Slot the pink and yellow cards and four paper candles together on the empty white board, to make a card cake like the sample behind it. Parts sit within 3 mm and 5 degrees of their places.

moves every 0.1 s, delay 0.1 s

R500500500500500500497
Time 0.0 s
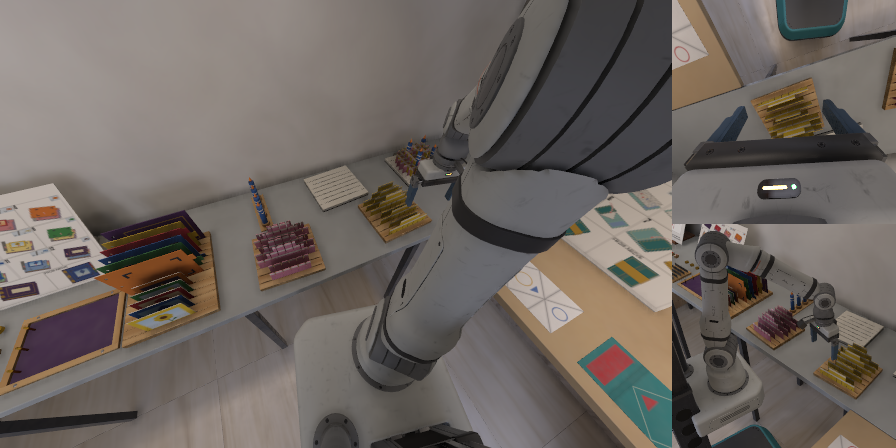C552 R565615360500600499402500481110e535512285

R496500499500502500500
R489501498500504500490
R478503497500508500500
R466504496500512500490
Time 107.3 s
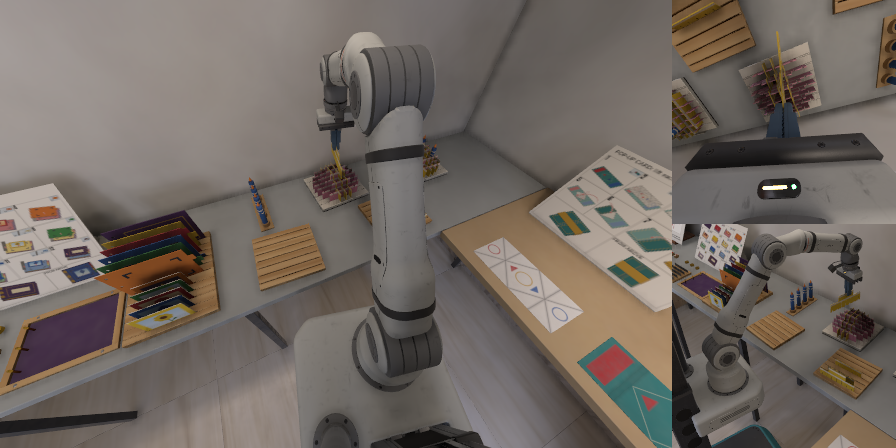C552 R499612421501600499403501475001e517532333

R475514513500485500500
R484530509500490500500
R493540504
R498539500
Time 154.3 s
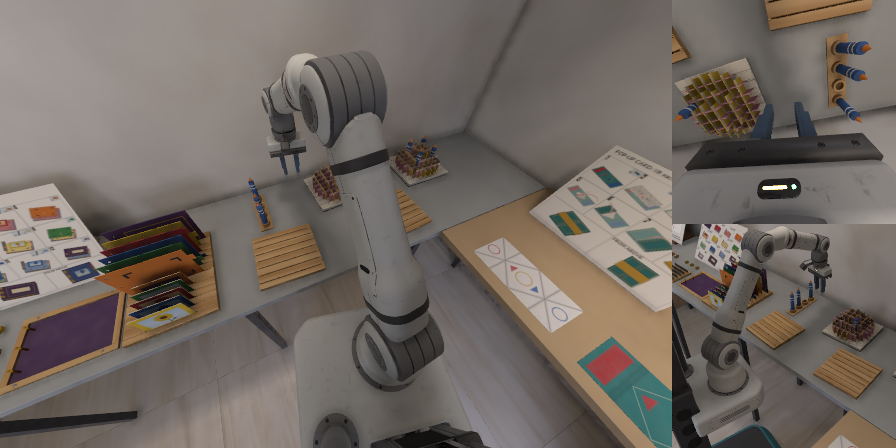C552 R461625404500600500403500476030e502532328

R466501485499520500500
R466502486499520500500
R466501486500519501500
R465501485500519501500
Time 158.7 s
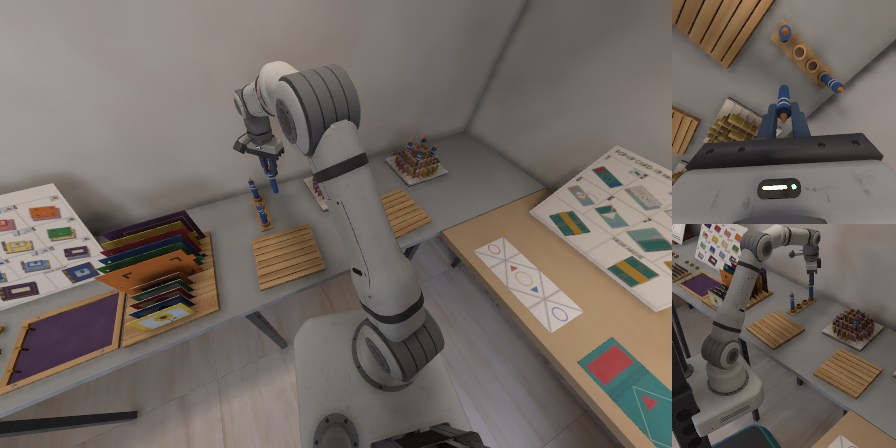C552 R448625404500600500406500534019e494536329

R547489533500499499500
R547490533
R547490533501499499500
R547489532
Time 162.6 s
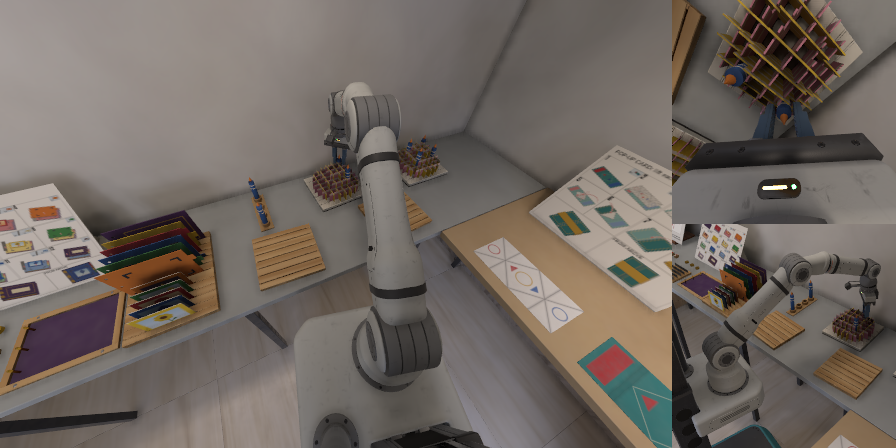C552 R504644442501600500405501530027e517556355

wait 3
R500491500
R500481500
R500467499
R497459498
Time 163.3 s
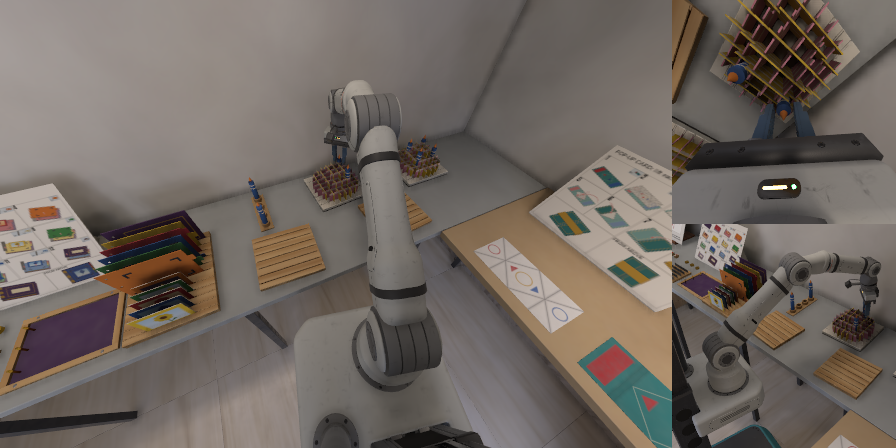C552 R504641442500600500405500530027e517554355

R485457494
R471464489
R458479484500501500500
R450493481500501500503
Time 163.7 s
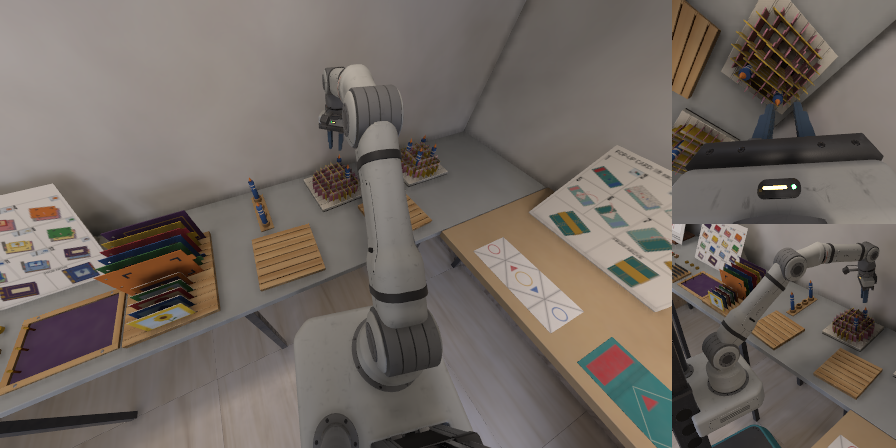C552 R498625440500600500405500530027e515549350

R446502479499501500500
R444503479499501500500
R445503479
R445503479500501501500
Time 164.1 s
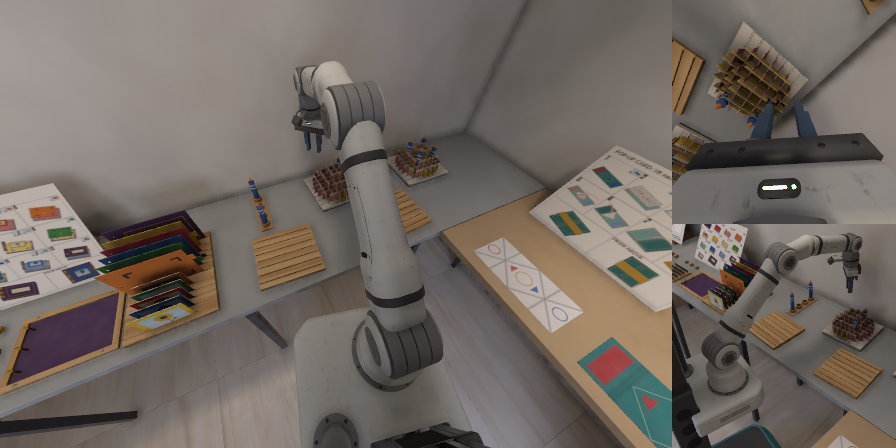C552 R477624432501600500405501532030e506547346

R445503479
R445503479500501501500
R445503479500501500500
R445502479500501500500
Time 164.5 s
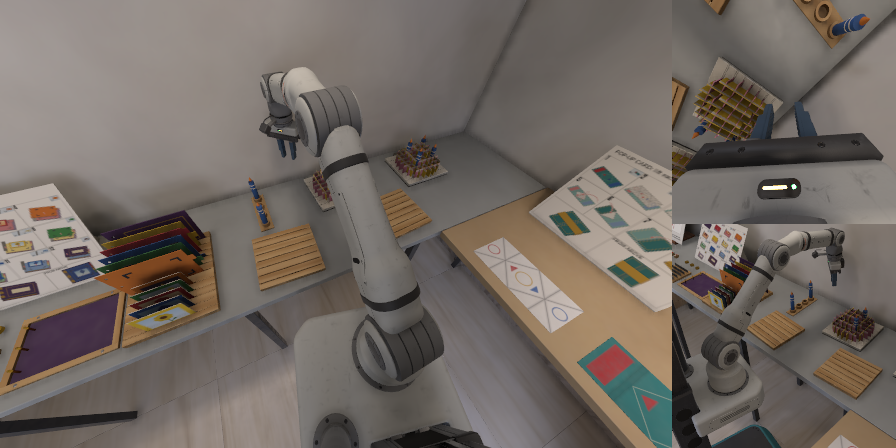C552 R455625424500600500406501533030e495548343

R445503479
R446504480500501501503
R449507481500502501500
R456511483
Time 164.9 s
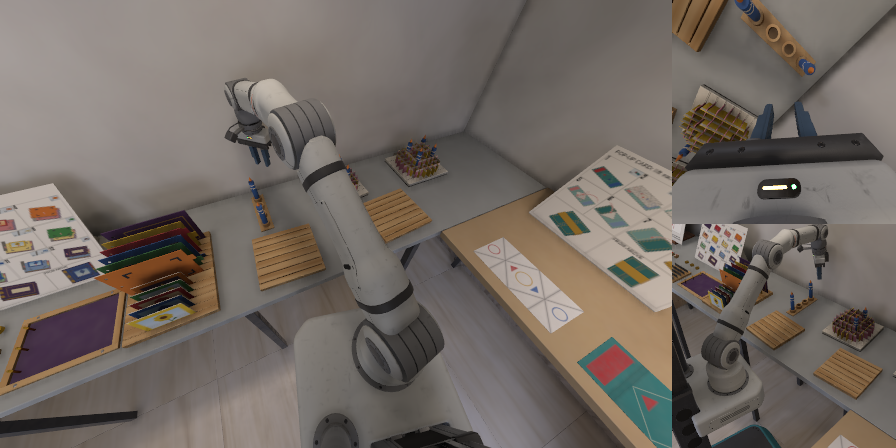C552 R433626416501600500406501534030e484553340

R473516489
R489517496
R499511499
hold
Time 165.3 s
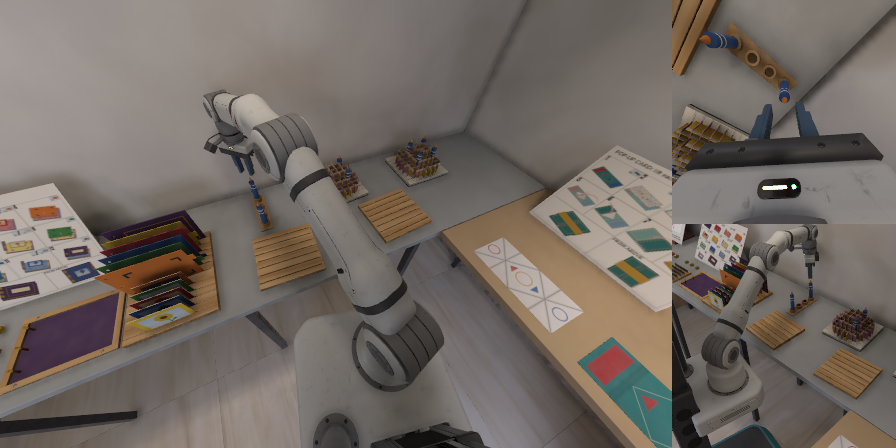C552 R420632411501600500407501536033e477558340

hold
hold
hold
R500500500
R500503500
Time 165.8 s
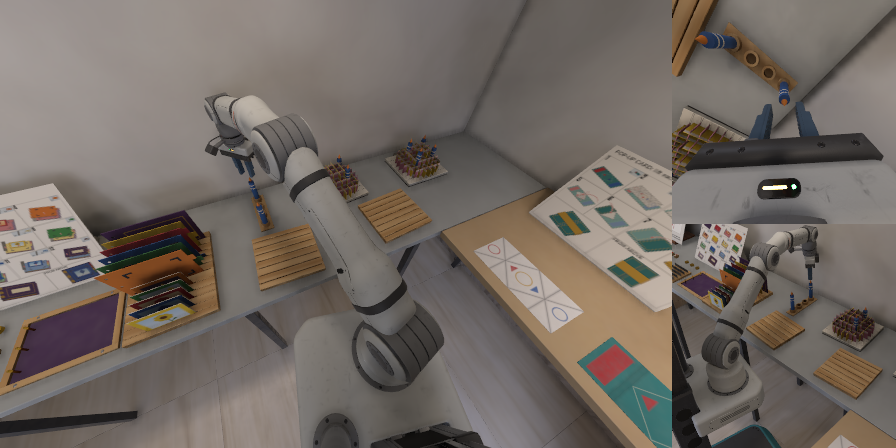C552 R420633411500600500407500535033e477558340

R500508500
R500515500
R500519501
R500521501
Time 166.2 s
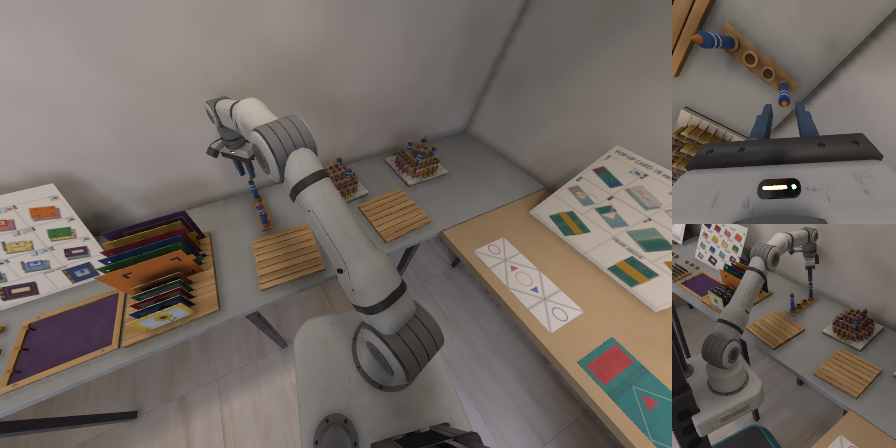C552 R420636411500600500407500535033e477559340

R501520500
R501517499
R500514499
R500510500
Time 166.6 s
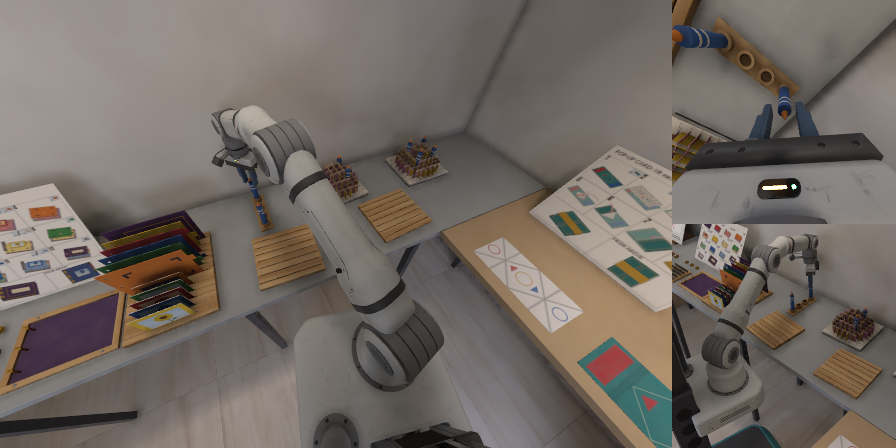C552 R420644411500600500406500535033e476561341

hold
hold
R500499500
R500500500500500500467
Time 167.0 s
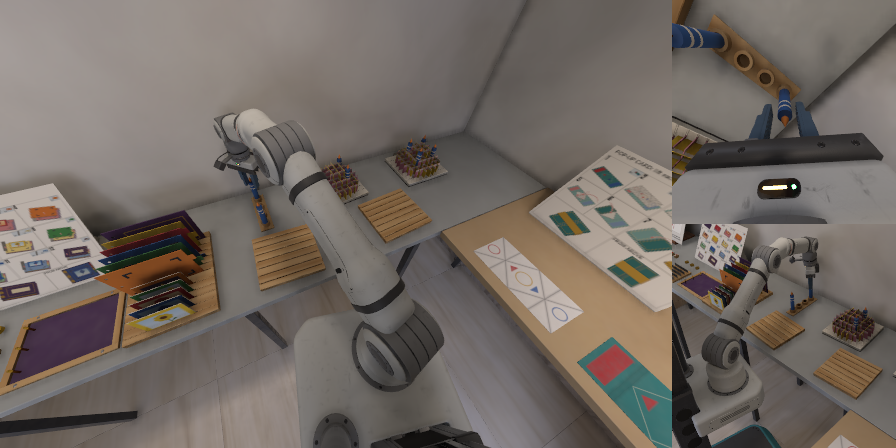C552 R420647411500600500406500535033e476562342

R500500500
hold
hold
hold
hold
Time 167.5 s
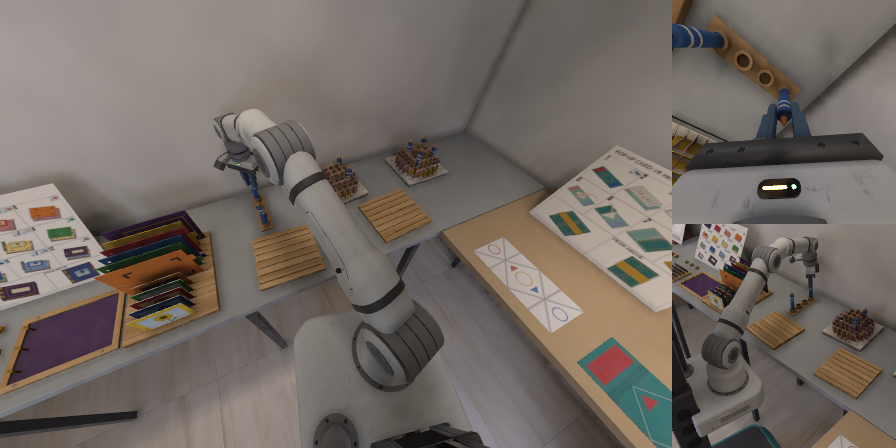C552 R420647411500600500406500535019e476562342

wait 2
R500492500
R500482500
R502468500
R507460500
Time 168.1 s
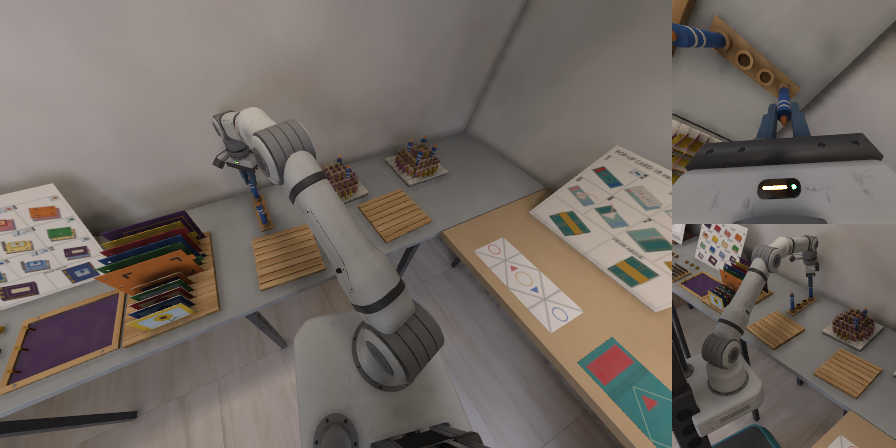C552 R420644411500600500406500535019e476561341

R520459501
R534464503499499500500
R546474504
R553482504500499499500
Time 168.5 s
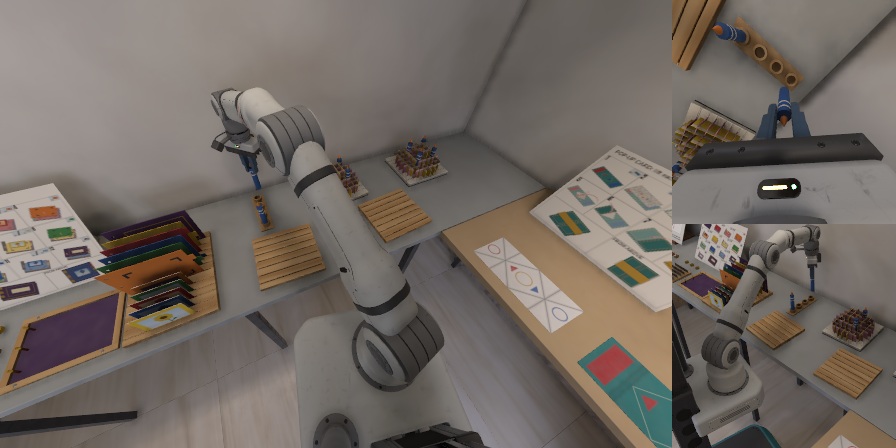C552 R428628412500600500406500535019e482552339

R555487504500499499500
R556487504
R556487505500499500500
R556487505
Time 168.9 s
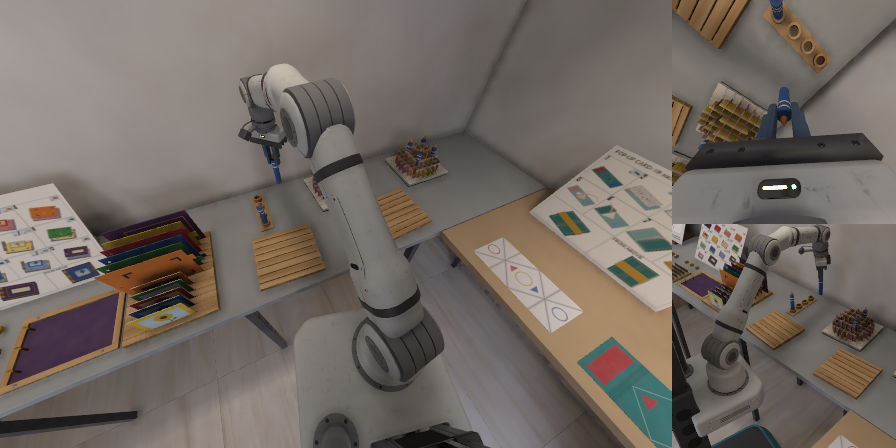C552 R449622413500600499406500534019e494542336

R555487504500498499500
R555488505
R556487505
R555488505500499500500
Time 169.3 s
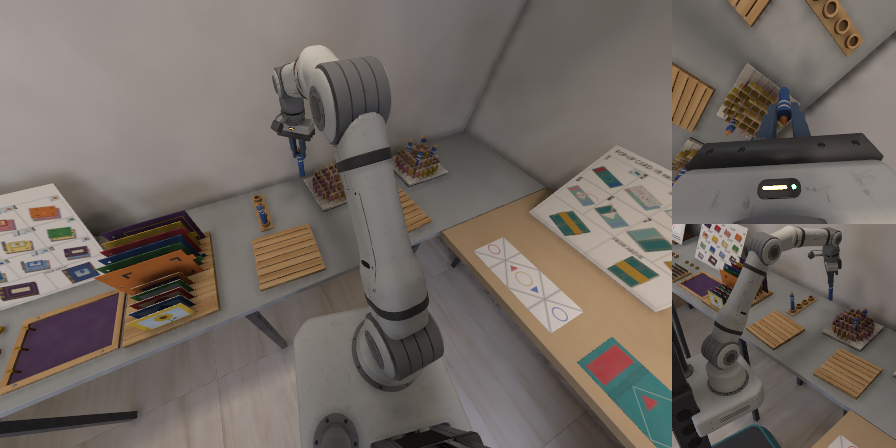C552 R472617415500600500405500532019e506534333

R552493504
R545499503500499499500
R529508502
R512513501
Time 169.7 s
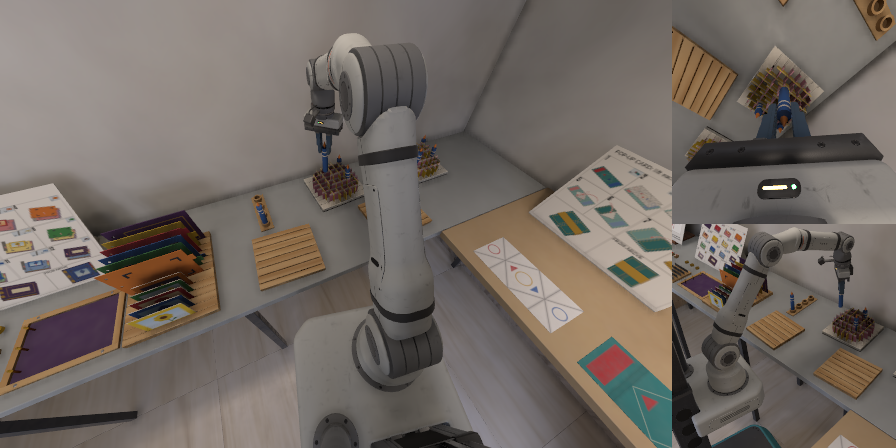C552 R493614417500600499405500530019e515531331

R502511500
hold
hold
hold
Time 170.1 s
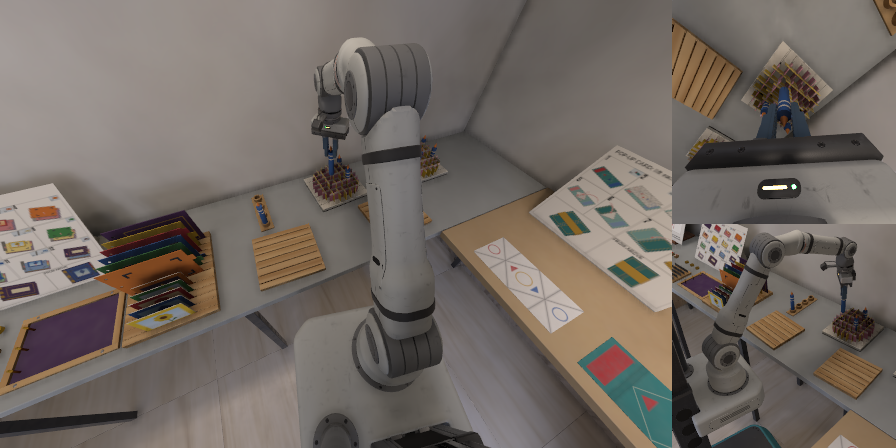C552 R496618417501600499405501530019e516531331

R500505499
R500510498
R500513499
R500513500
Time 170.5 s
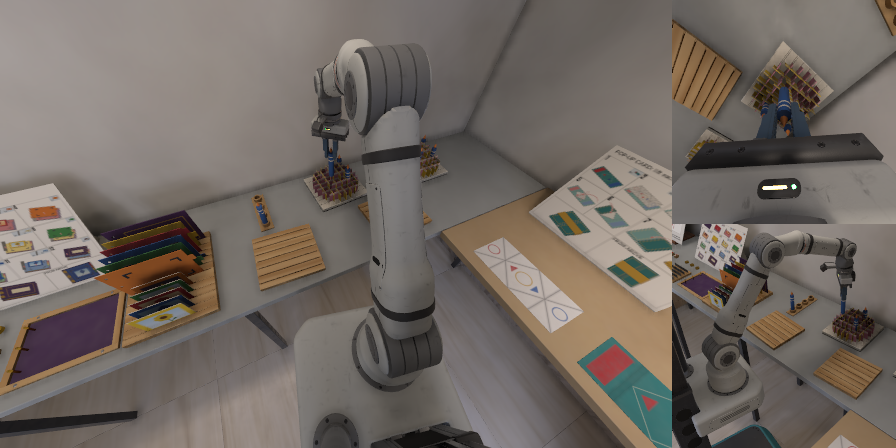C552 R496620417501600499405501530019e516531332

R500513501
R500513501
R500513501
R501515500
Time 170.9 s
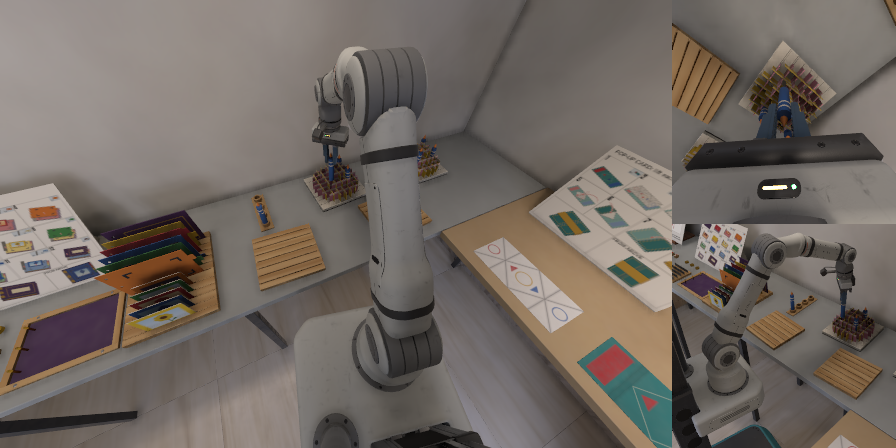C552 R496625417501600499405501530019e516533333

R501520500
R500526500
R499529500
R500529499
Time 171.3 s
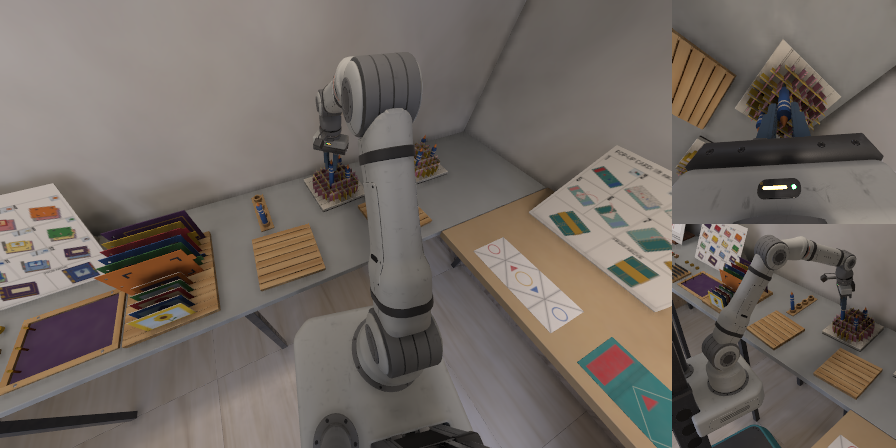C552 R496633417501600499405501530019e515535336

R500523499
R500516500
R500508500
hold
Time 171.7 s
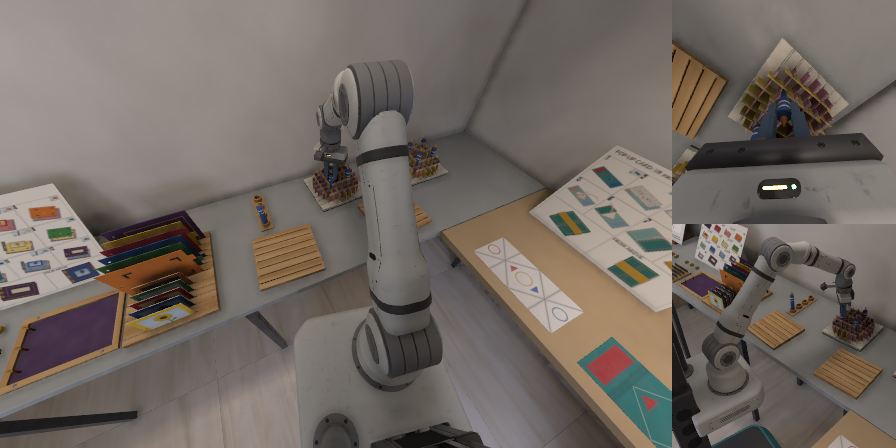C552 R496643417501600499405501530019e514538339

hold
R500500500500500500510
R500500500500500500508
hold
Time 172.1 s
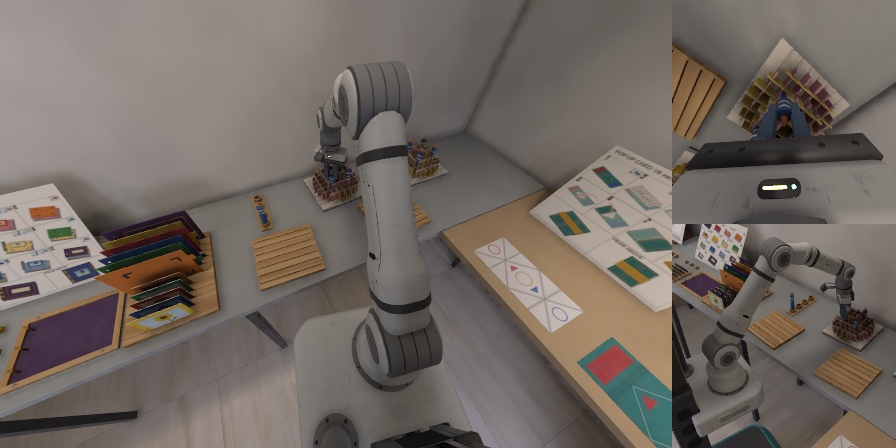C552 R496644417501600499405501530020e514538340

hold
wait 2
R500491500
R500481500
R500467499
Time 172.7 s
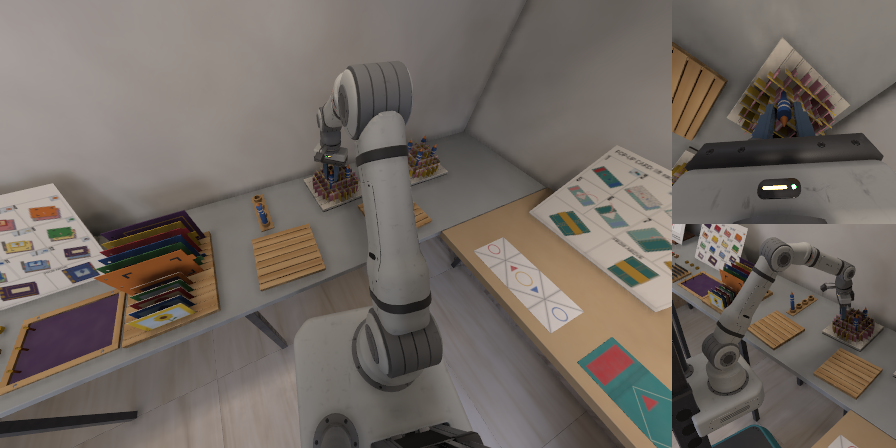C552 R496643417501600499405501530027e514538339

R498459498500498500500
R491457495501494500500
R483464490500489500500
R476479486500484500500
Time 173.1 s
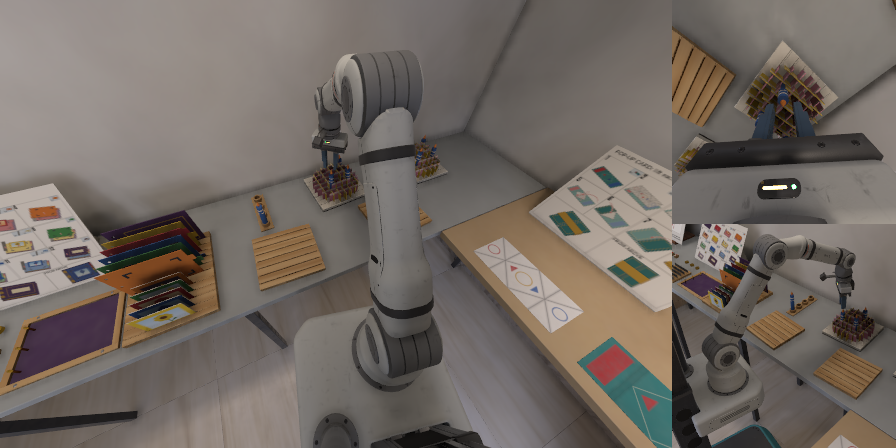C552 R495628416500600500404500527027e515533333

R473492484500481500500
R472500483500480500500
R471502483500480500503
R471502483500480500500
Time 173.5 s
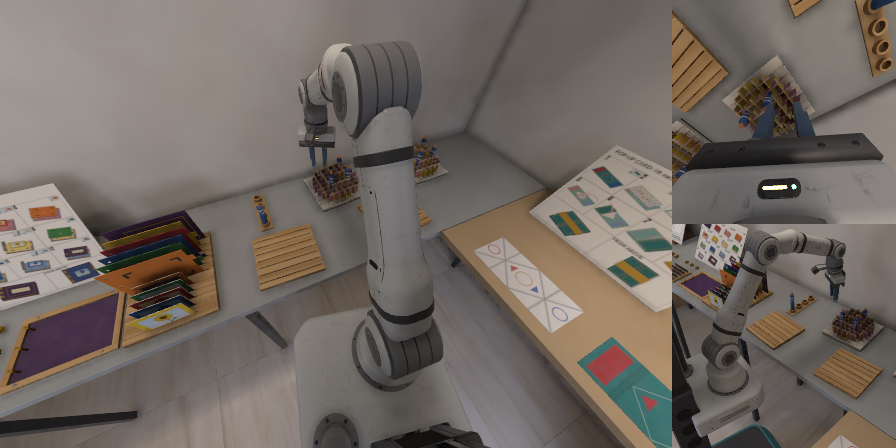C552 R485623410501600500400501502027e512530328

R471502483499480500500
R472502483499480500500
R472502483500480500500
R471502483500480501500
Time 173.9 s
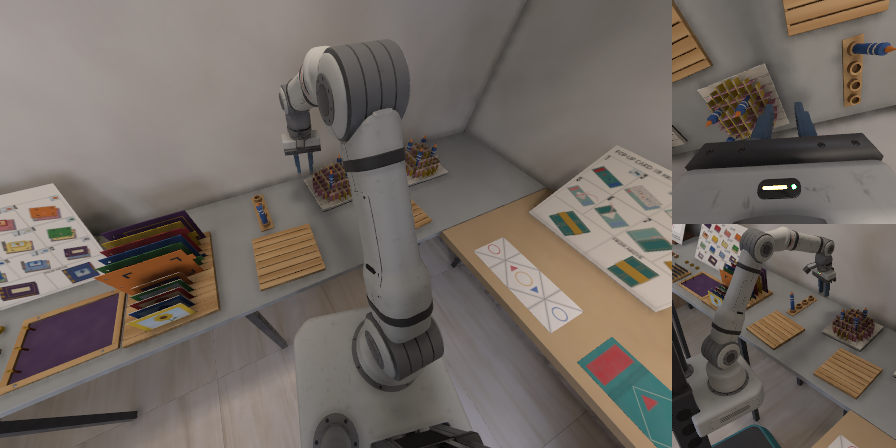C552 R473624403501600500403501474030e507529325

R471501482500480501500
R471502483500480500500
R471502483500480500500
R471502483500480500500
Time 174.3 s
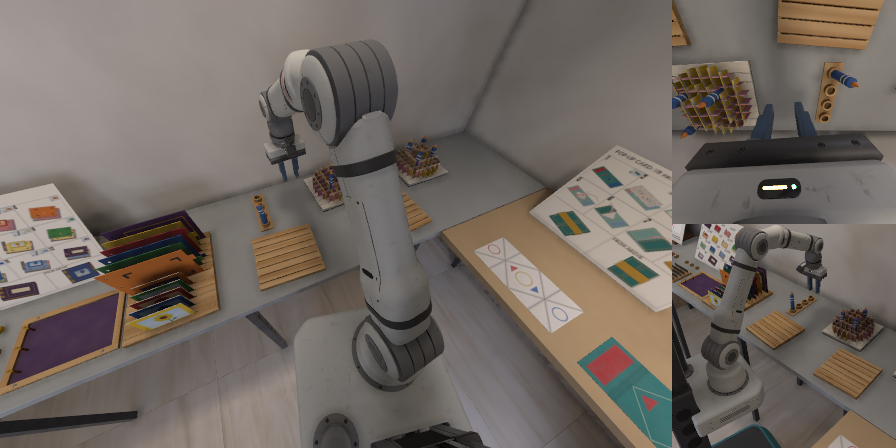C552 R461625396500600500415500448030e502529322

R472502483500480500500
R472502482500480500500
R471502483499480500503
R471502483499480500500
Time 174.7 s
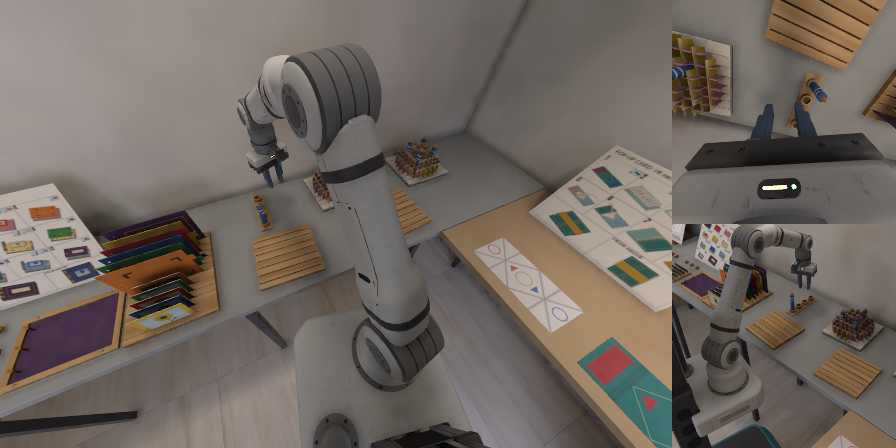C552 R449626390501600500433501426030e498529320

R472503483500480501500
R474506483500481501500
R477510485500484500500
R485515491500490500500
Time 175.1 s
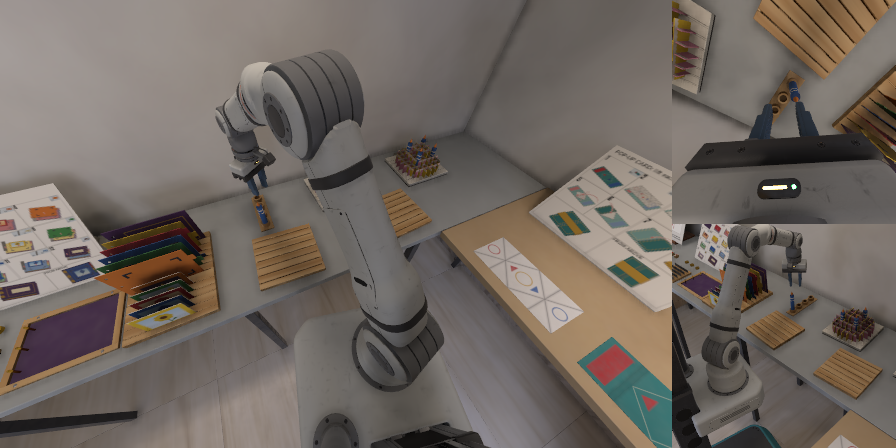C552 R438627383500600500456500410033e492530318

R493517497
R499511499500499500500
hold
hold
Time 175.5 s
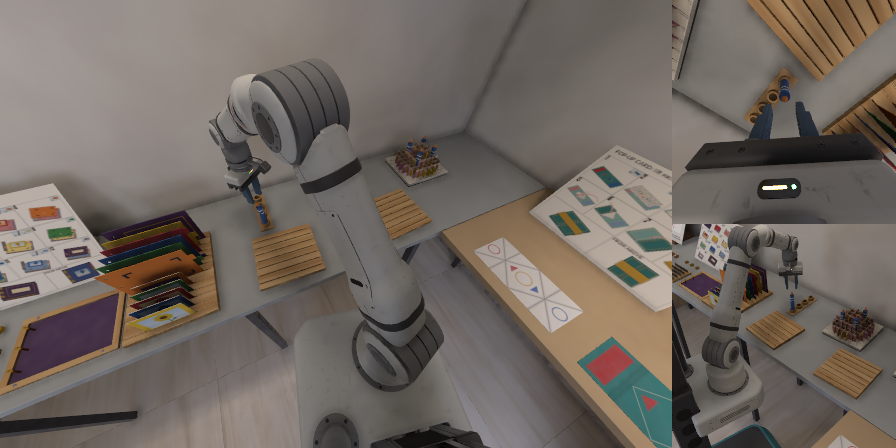C552 R434633380500600500464500407033e489532319

R501500500
hold
hold
R500505500
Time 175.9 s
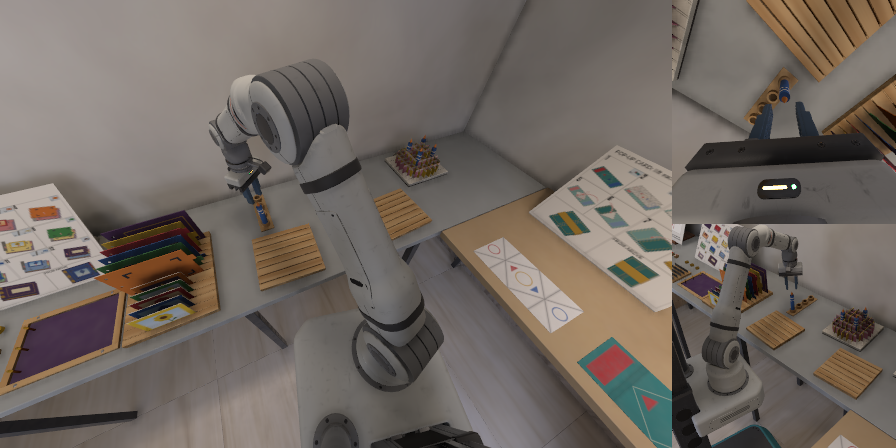C552 R434633380501600500464500407033e489532319

R500511500
R499518500
R499520500
R500521499
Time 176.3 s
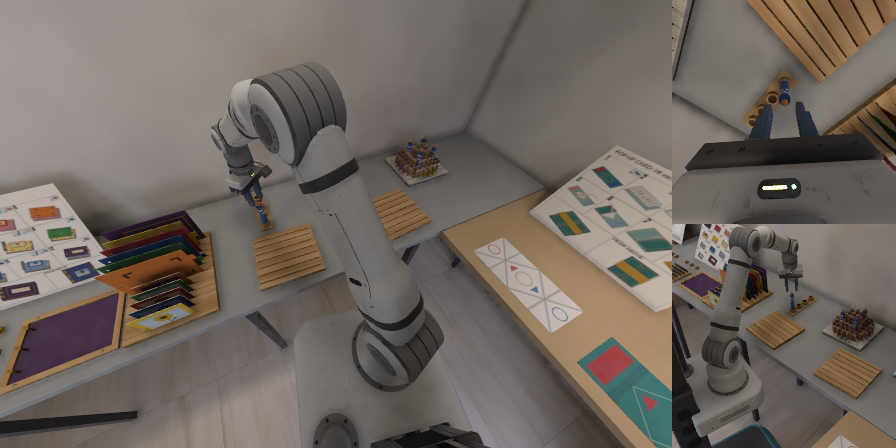C552 R434637381501600500464500407033e488534320

R500518500
R500516500
R500513500
hold
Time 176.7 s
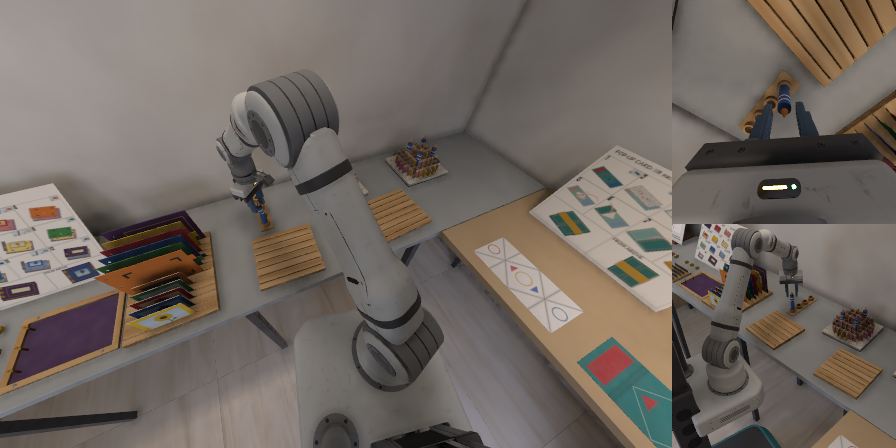C552 R434644381501600500464500407033e486536323

R500502500
hold
R500500500500500500467
hold
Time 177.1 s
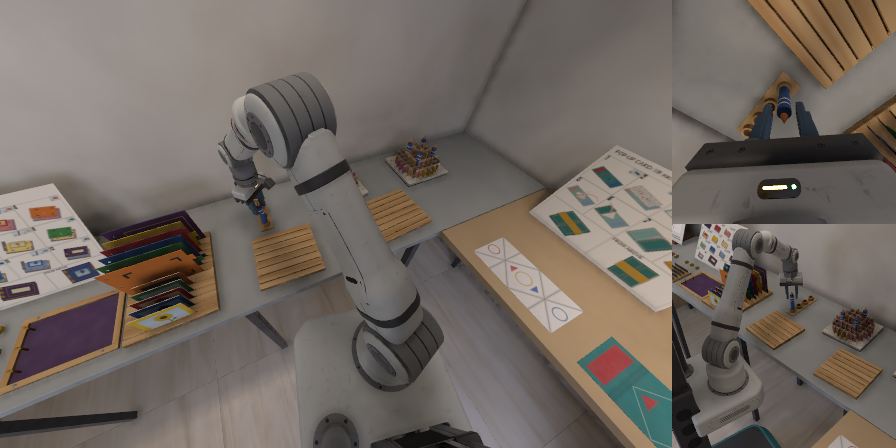C552 R434647380501600500464500407033e485537323

hold
hold
hold
hold
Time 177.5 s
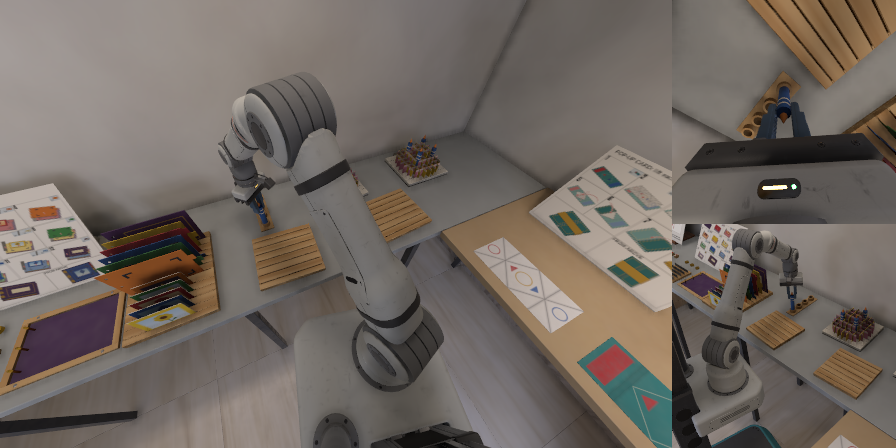C552 R434647380501600500464500407019e485537323

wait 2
R500492500
R500482500
R502469501
R505461504
R514460514
